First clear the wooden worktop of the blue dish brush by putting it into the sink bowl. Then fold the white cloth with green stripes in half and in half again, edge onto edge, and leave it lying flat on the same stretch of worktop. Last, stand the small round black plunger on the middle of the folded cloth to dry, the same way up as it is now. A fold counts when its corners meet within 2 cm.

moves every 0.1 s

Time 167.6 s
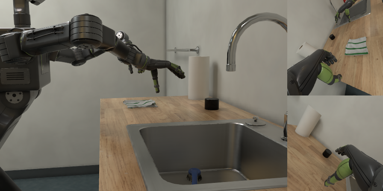C509 R528539565545588516583453529096t515487623i521606624m504606625r488607622l471605602e458490480 L492532662506600494427508568046t515484624i521423626m504423625r488422621l472420609e405512697

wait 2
Rt505503501i501502499m500501500
Rt531521502i502509496m500509499r499503499
Rt555552490i504525486m500522494r498514494l498504497
Rt552578470i505535476m500535485r497524488l494510493
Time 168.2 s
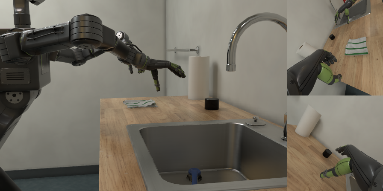C509 R528539565545588516583453529092t549509624i523615620m504617624r487612620l471605602e458490480 L492532662506600494427508568046t515484624i521423626m504423625r488422621l472420609e405512697

Rt517587455i504528477m500531484r496525485l491515487
Rt485567460i502515485m500520487r497523482l491513487
Rt476536479i501505494m500511490l494510489
Rt485513494l497505494
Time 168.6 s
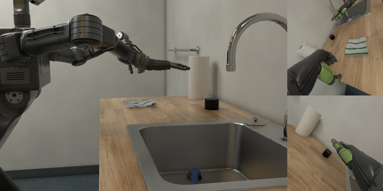C509 R528539565545588516583453529032t562600576i526642599m504650606r483643600l461620589e458489480 L492532662506600494427508568046t515484624i521423626m504423625r488422621l472420609e405512697

Rt493504499i500501499
Ri500505494m500495505l499502497
Ri500504495l500502497
hold
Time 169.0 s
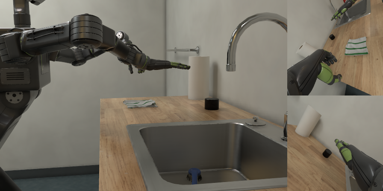C509 R528539565545588516583453529028t556604575i527645595m504649607r483645598l460622586e458490480 L492532662506600494427508568046t515484624i521423626m504423625r488422621l472420609e405512697

Ri500499501l500503496
Ri500498502l499503496
hold
hold
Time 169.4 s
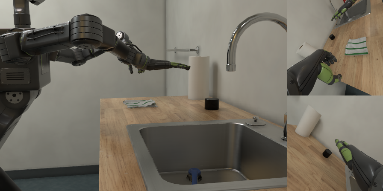C509 R528539565545588516583453529027t555604575i526643597m504647608r483645598l460624584e458490480 L492532662506600494427508568046t515484624i521423626m504423625r488422621l472420609e405512697

hold
Rl500501499
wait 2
R508502503
R518505507l500499501
R528508512
